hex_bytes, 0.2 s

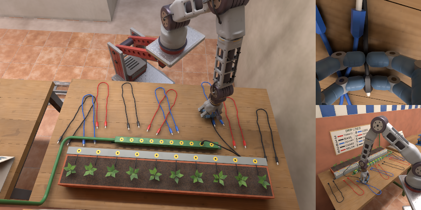R 295 943 472, 1 100 1, -98 1 -22, 0, tips 19 -11 127, 18 6 125, -18 11 127, -18 -13 127. Base. Camera 939, 1 87 49, 100 -1 0

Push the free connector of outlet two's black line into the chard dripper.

7FF80079A800800800FFF8038177FC8007F47FB8007F17FE80080C7F2800800800
